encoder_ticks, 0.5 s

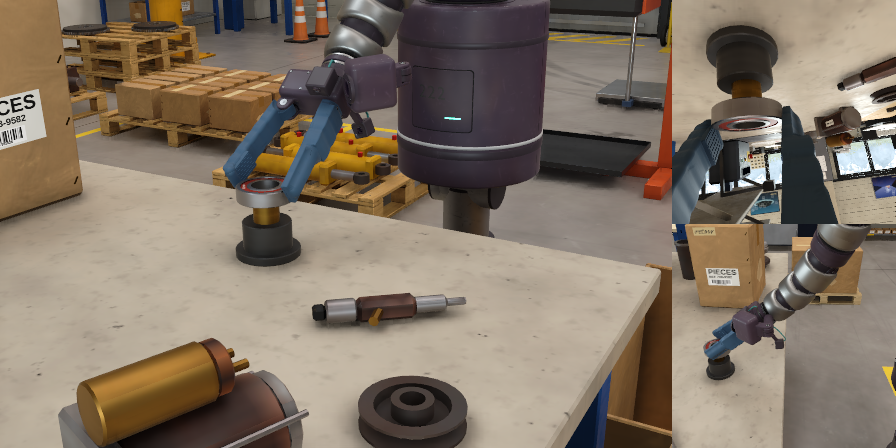R joints 8 17 -28 29 9 -15 40, 717 53 104, 79 5 -61, -6 100 0, 78. Torso joints 353. Camera 1582 673 456, -79 -50 -36, -53 85 -2
2138,2244,1730,2383,2149,1883,2508,78,353

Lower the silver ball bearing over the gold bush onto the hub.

2142,2246,1724,2381,2164,1885,2501,60,353
